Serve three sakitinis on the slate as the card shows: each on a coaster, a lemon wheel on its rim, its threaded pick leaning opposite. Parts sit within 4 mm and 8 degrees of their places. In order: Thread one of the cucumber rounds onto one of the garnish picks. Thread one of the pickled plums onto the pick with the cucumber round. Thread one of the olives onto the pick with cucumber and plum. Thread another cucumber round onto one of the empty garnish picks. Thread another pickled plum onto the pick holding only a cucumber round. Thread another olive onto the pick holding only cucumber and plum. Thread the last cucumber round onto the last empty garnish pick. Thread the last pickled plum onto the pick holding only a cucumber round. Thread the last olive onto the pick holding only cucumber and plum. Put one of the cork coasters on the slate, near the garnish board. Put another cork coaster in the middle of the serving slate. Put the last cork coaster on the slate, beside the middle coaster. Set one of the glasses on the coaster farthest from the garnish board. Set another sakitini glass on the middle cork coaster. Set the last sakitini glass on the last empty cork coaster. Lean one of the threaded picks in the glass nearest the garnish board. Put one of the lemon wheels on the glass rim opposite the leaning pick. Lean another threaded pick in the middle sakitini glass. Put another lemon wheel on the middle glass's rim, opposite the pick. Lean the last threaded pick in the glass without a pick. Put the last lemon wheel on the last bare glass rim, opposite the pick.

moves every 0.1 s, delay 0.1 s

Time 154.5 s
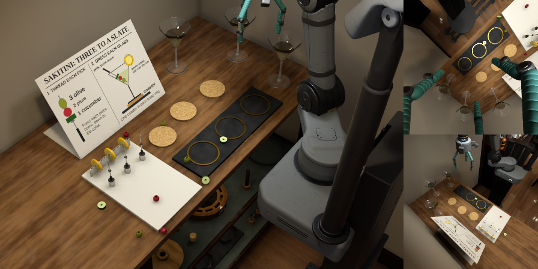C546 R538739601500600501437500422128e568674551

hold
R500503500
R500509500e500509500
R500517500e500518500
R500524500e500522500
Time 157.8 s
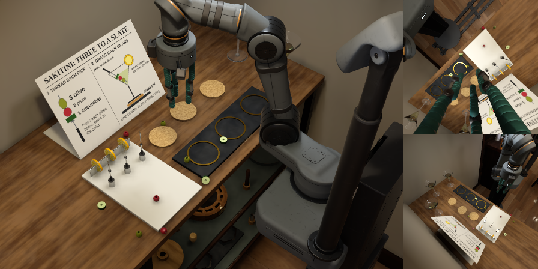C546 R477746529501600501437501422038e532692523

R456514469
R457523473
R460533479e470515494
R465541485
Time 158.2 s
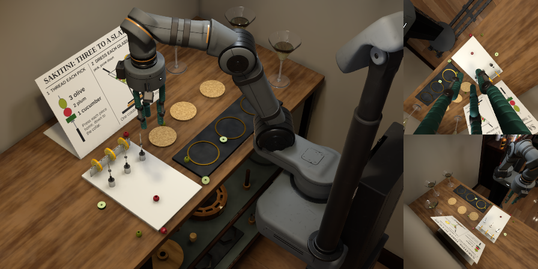C546 R459756516501600501437502422038e515698517

R470547492
R472549494
R473550494
R473551495
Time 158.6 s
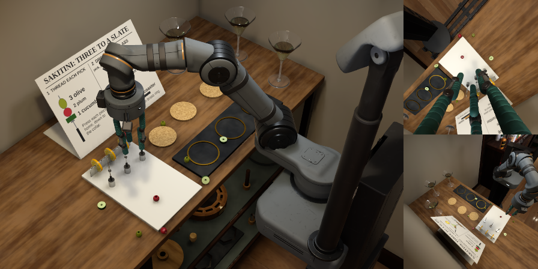C546 R447777512502600501437502422038e504705516

R474551495
R474550495
R473550495
R473551496
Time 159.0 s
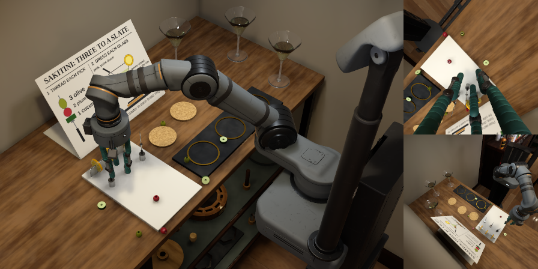C546 R436799509501600501437501422038e492716513

R473551496
R474549496
R478539497
R484528498
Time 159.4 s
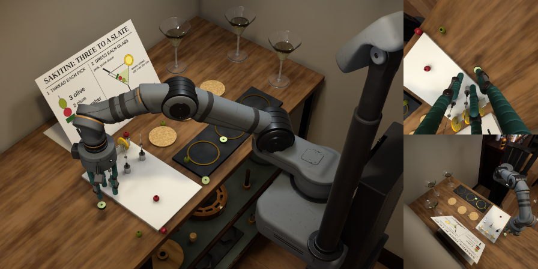C546 R425819507501600500437501422038e481731510

R491515500
R496506501
R498501502
hold
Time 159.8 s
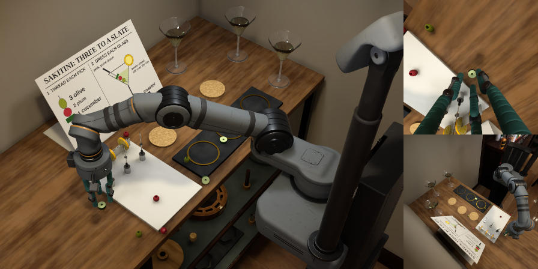C546 R423823507500600500437500422038e479734510

hold
hold
hold
R498510500499499500500
R497519499
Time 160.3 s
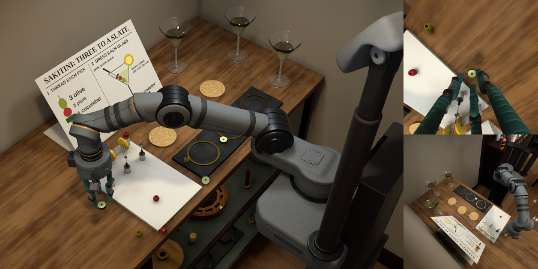C546 R422823507500600500437500422038e479735510

R497521499
R499517499
R500510501
hold
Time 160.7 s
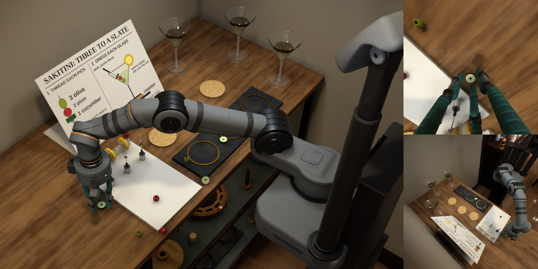C546 R422831506500600499438500422038e477739510

hold
R500500500
R500500500500500500483
hold
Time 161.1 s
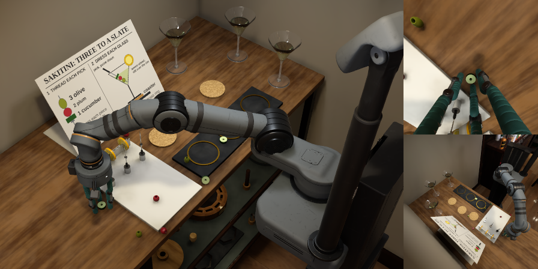C546 R422832507500600499438500422038e477739510

hold
hold
hold
hold
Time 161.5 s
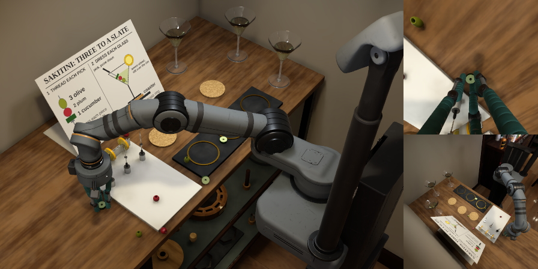C546 R422832507500600499438500422024e477739510

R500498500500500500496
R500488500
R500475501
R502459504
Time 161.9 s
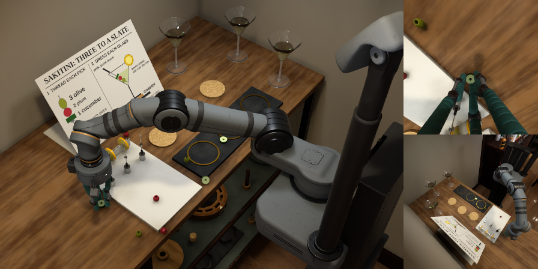C546 R422826507500600499438499422024e478736510

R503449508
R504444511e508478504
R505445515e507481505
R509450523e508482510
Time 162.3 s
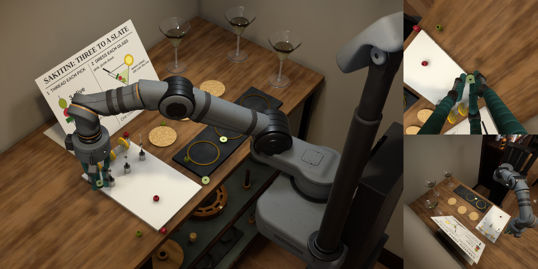C546 R423803511499600499438499422025e483725512

R511458531500500499504
R511474531
R509489526
R505497516
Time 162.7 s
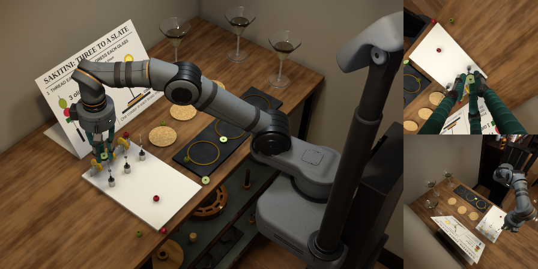C546 R428791524499600499438499422024e486720519

R502499507501500499506
R501500502
hold
hold
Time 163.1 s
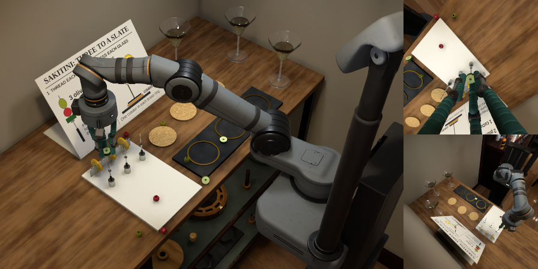C546 R428790525500600500438500422024e486720519

hold
hold
hold
R500508500498500501500
R499517500496500502500
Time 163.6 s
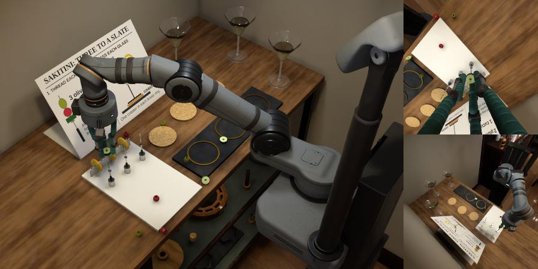C546 R428791525500600500438500422024e487720520

R499520501
R500519500
R500521499
R500525499
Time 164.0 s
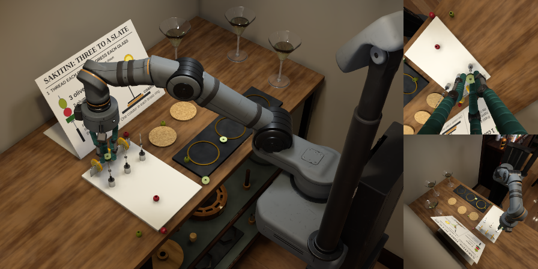C546 R428799525499600496438496422024e487722522

R500525501
R500521501
R500515500
R500509499
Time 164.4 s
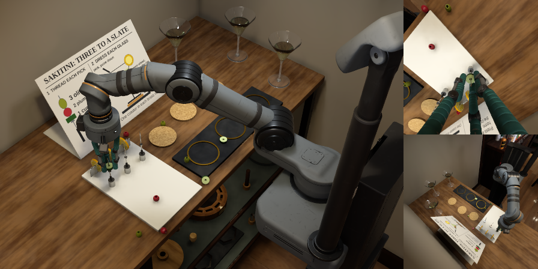C546 R428809526499600496438497422024e486725523

hold
R500502500
hold
hold
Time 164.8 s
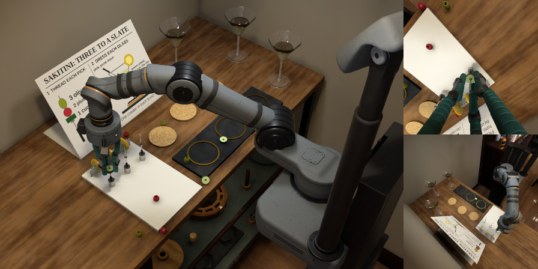C546 R428811525498600496438496422024e486725523

R500500500
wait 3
R499501500500500500510
hold
hold
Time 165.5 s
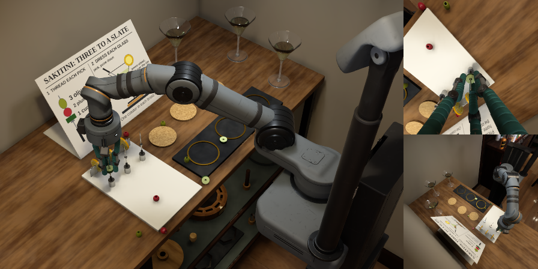C546 R428811525499600497438496422028e486725523

R500500500
R501495500
R501485501
R501475501
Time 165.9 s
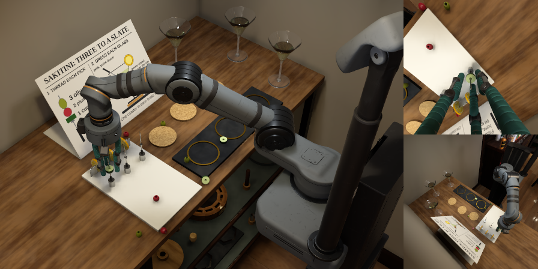C546 R428808526498600496438496422034e487724523

R501467500
R505464498
R517465494500500499500
R530470488
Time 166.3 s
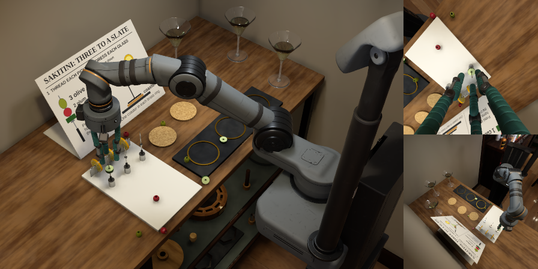C546 R431793524498600496438496422034e491717522

R541479483501500499500
R547493481
R546510481501500499500
R540525483
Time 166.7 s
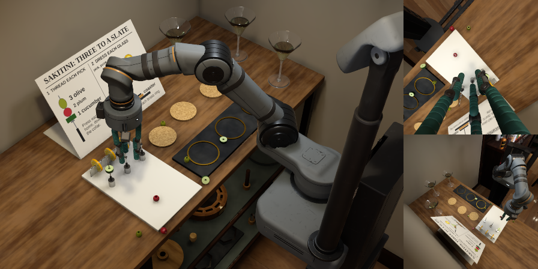C546 R449790517498600498438497422034e508704520

R531537487501500498500
R523545490
R518549492
R514545494
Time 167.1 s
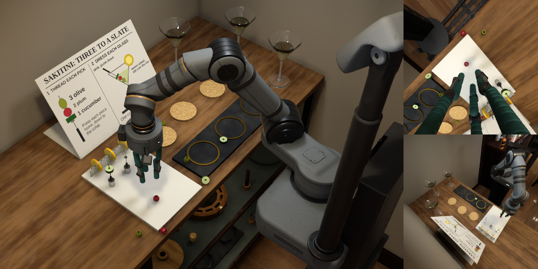C546 R460809512500600499438499422034e511704518

R510534496500500500500
R507522498
R504511499
R501504499500500500500
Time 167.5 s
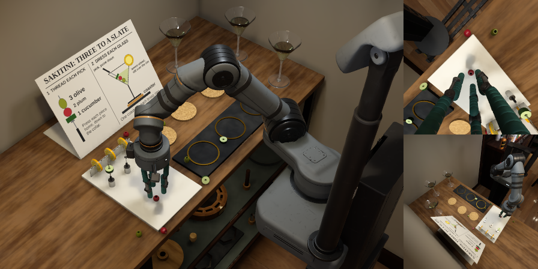C546 R463819511500600500438499422034e508708518

hold
hold
hold
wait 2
R499510500e497508501
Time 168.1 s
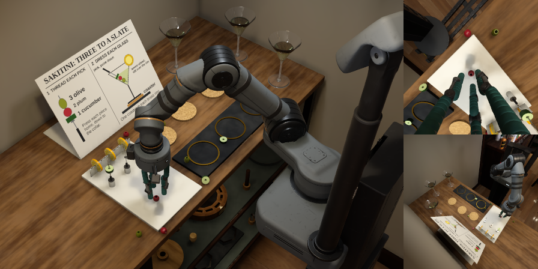C546 R463820510500600500438500422034e508708517

R499519500
R499521500500501500500
R499517500
R500510500
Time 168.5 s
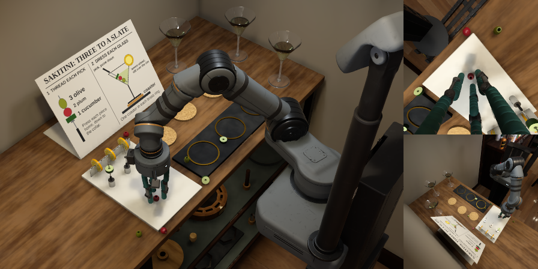C546 R463827510500600500437500422034e504713517

hold
hold
hold
R500500500500500500481
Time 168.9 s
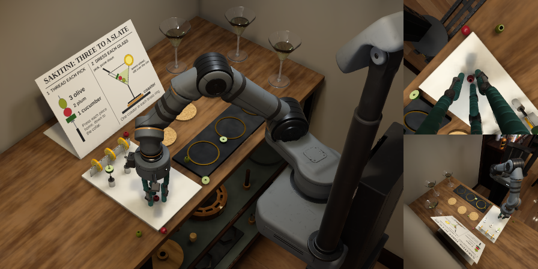C546 R463828510500600500437500422034e504713517

hold
hold
hold
hold
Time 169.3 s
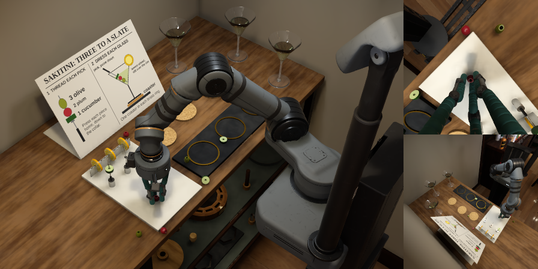C546 R463828510500600500437500422018e504713517

hold
R500498500
R499488500500500500496
R497476501
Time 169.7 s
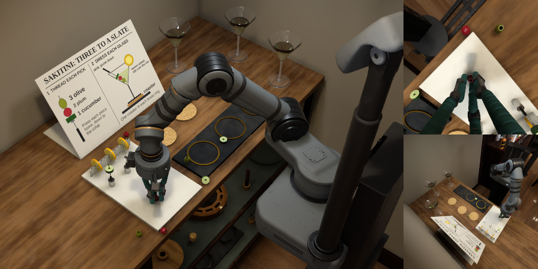C546 R463826510500600500437500422018e505712517

R492462504
R486453506
R480450508
R475452510
